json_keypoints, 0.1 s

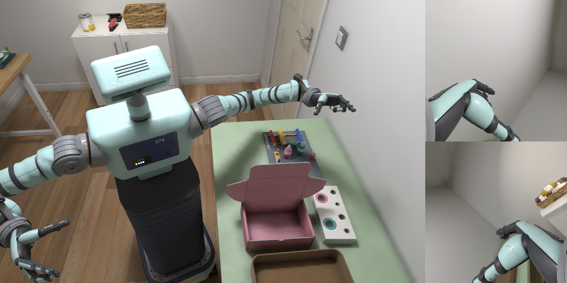R 413 -243 1268, 29 95 10, 96 -29 -2, 81, tips 13 -10 103, 18 89 104, 3 90 105. L 313 522 1283, 81 -57 13, -53 -81 -24, 61, tips 13 10 103, 13 -89 104, 5 -37 65. Base. Camera 751 -40 1804, -65 26 -72, 39 92 -2
{"right": {"points": [378.0, -357.6, 1256.6, 365.1, -228.7, 1269.5, 461.2, -258.2, 1267.3], "thumb": [12.6, -10.3, 103.3], "index": [17.8, 89.0, 104.3], "middle": [3.4, 89.6, 105.3]}, "left": {"points": [215.3, 590.6, 1266.7, 291.2, 489.4, 1272.8, 334.2, 555.2, 1292.2], "thumb": [12.7, 10.5, 103.3], "index": [13.3, -88.7, 104.0], "middle": [5.2, -37.2, 64.8]}, "base": [0.0, 0.0, 0.000]}

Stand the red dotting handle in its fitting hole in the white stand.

{"right": {"points": [378.0, -357.5, 1256.6, 365.1, -228.7, 1269.5, 461.3, -258.1, 1267.4]}, "left": {"points": [209.7, 594.0, 1269.2, 286.2, 493.2, 1273.0, 329.2, 558.9, 1291.9], "thumb": [12.7, 10.2, 103.3], "index": [13.7, -89.0, 104.3], "middle": [5.4, -36.7, 63.2]}}
